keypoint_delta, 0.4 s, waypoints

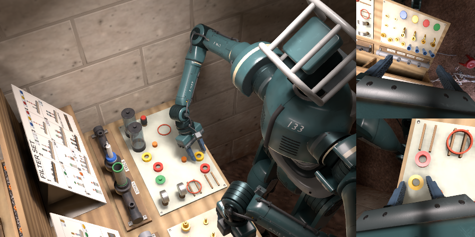R 5 1501 1018, 32 91 -27, -65 0 -76, 52. L 90 1117 491, 0 100 0, 48 0 -88, 110. Base. Camera 1530, -4 78 62, 100 5 0

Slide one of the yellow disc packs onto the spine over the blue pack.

R500511500500500500500500500 L500500500 B500500500
